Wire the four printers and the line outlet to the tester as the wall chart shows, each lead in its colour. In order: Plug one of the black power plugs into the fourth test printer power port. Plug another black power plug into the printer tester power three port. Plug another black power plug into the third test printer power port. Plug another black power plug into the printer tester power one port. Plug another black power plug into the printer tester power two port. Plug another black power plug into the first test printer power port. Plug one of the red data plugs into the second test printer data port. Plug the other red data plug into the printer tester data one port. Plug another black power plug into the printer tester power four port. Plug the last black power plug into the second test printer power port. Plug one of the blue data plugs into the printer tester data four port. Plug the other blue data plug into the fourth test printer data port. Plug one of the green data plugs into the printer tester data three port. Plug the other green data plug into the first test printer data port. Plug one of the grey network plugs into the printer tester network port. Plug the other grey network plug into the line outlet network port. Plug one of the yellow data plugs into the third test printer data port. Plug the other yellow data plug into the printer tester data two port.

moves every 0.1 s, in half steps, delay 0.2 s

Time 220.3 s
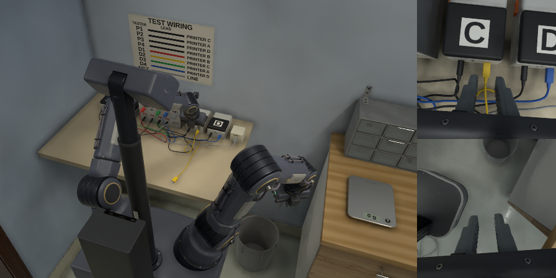C541 R574747445495598520598500520021e532642389 L495762569513590541595500469023e431672504

L488454453498578499500
L489474447500580500500
L490484445500580500500
L490492445500580500500
L490496445500580500500
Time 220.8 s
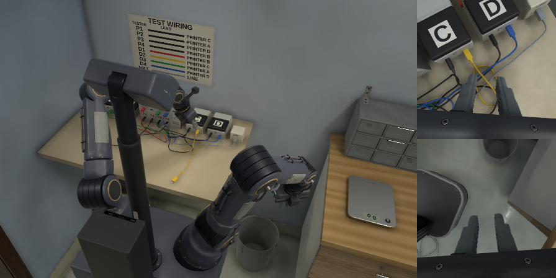C541 R574746445495598520598500521021e532642389 L492747557533591526561500421026e410668502

L489500447498578499500e460548526
L489502449498578499500
L488502451500578500500
L489502449500580500500
L486502451500578500500
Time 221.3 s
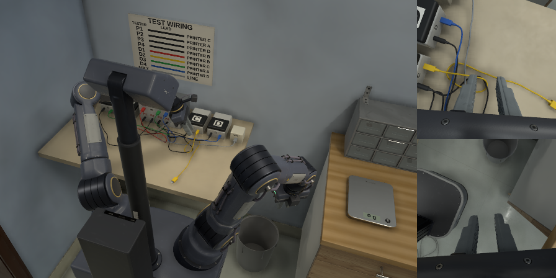C541 R574746445495598520598500521021e532642389 L490746543542591497492500400026e398678507

L486502453500578500500
L484502452500578500500
L485504450500578500500e523532521
L483506450500578500500e528530520
L482508452499578502500e531524517
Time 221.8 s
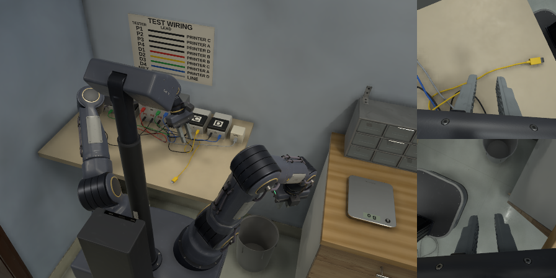C541 R574746445496598520598500521021e532642389 L486747529527591468422501438026e400686512

L482512452499580502500
L483514450500578500500
L482518452500574500500
L483524456500568500500
L484528460500562500500
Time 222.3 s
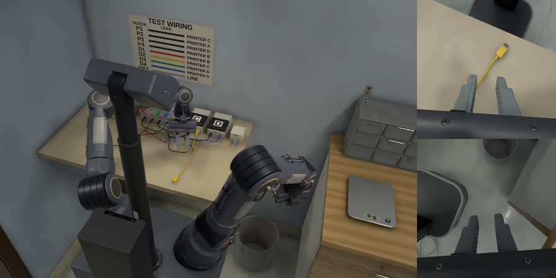C541 R574747445496598520598500521021e532642389 L481750516498591458400500507026e407692516

L487530465500552500500e520522510
L489528472500538500500
L492526477500524500500
L494518484500514500500
hold
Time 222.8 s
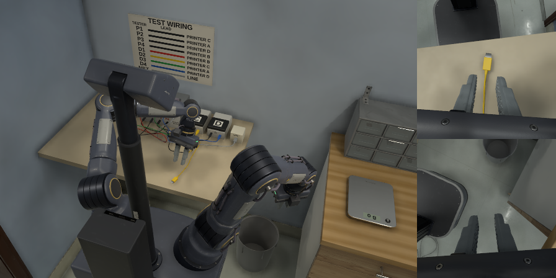C541 R574747445495598520598500520021e532642389 L478758507478591464415500552026e413697518

hold
hold
L492514492
L488530484
L483544479
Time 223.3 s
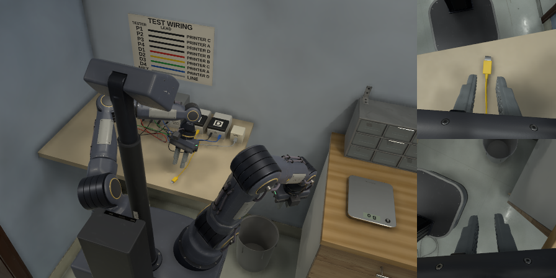C541 R574747445495598520598500520021e532642389 L478760505477591465417500556026e414698519

L483550479
L486548484
L492542490
L497532495e503520505
L499520498e501518504
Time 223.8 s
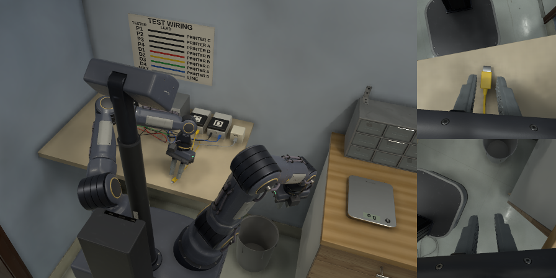C541 R574746445495598520598500520021e532642389 L474773501477591465417500556026e411702520

L500510500
hold
hold
L498502499500500500474
hold
hold
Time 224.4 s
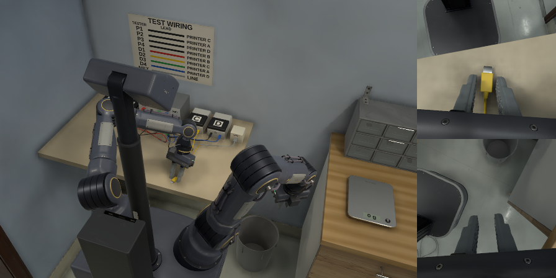C541 R574747445495598520598500520021e532642389 L474776500476591465417500556026e411705521

hold
hold
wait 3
L498486499
L497464503502496501500
L495438509502478501500
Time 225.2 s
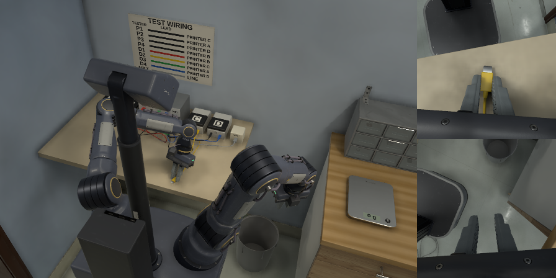C541 R574747445495598520598500520021e532642389 L474776500476591465417500556015e411705521

L491424516500456500500
L486418529499438498500e438454475
L483422539498428499500e433460471
L479436546500424500500e434462468
L477452554500424500500e437466466
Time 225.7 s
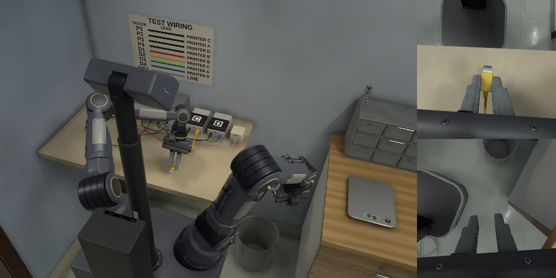C541 R574747445495598520598500521021e532642389 L472760505488591460404500529015e403695517

L475468560500422500500e441472465
L474480564500422500500e445476464
L473490561500424500500e453480467
L473494561500424500500
L475496562500424500500
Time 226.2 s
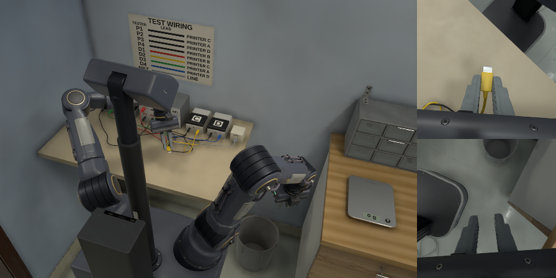C541 R574747445495598520598500520021e532643389 L466749520518591462409500458015e386686507

L475498562501422498500
L472500563502422499500
L473498561502424501500
L472498563500422500500e491472473
L471498562500422500500e496472476
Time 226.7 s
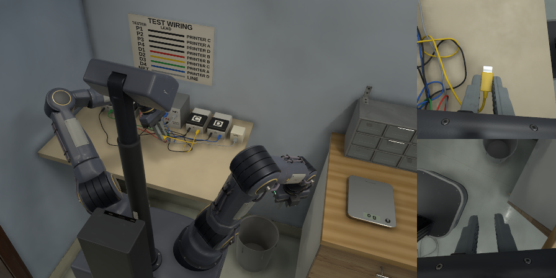C541 R574746445496598520598500521021e532643389 L459748537539590483460500408015e377680498

L468500564500424500500e506470479
L467498568502422501500e517468482
L467498568502422501500
L465496569500422500500
L459498574500422500500
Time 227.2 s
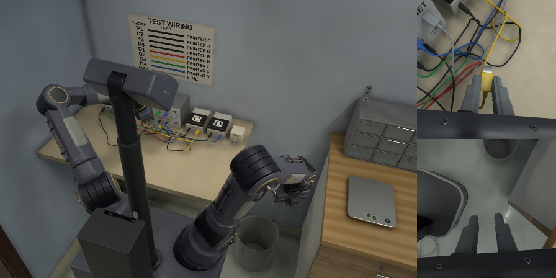C541 R574747445496598520598500520021e532642389 L452748553541591510525500403015e378672492

L456500579500424500500
L456502579502430501500
L459506574502438501500
L474522557502458501500
L489534539500476500500
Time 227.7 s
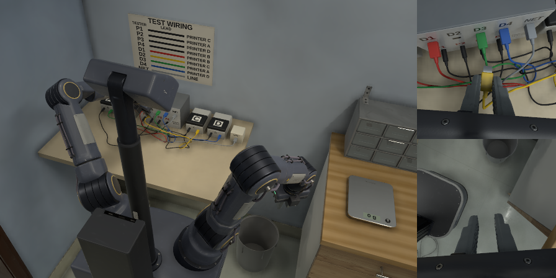C541 R574746445496598520598500520021e532643389 L440748576522591536586499449015e388667493

L500534523e511526528
L503526513499496502500e505520520
L501512504
L500502500
hold
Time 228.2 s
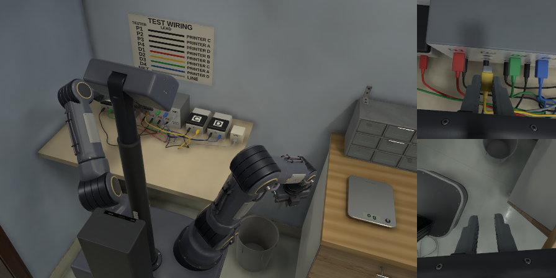C541 R574746445496598520598500521021e532642389 L437756587513591540595500469015e393672501

hold
hold
L502498507502500499500
L505500514
L504500516
L503498511
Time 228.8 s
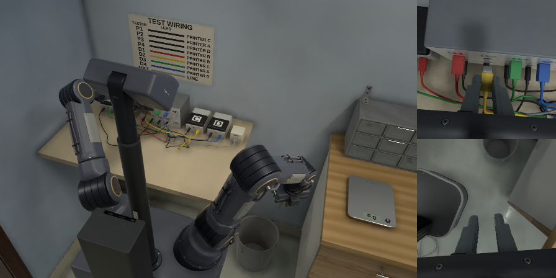C541 R574746445496598520598500520021e532642389 L438756588513590541595500469015e393673501

L503496511
L505498512
L506498516
L505500518
L505500518504502499500
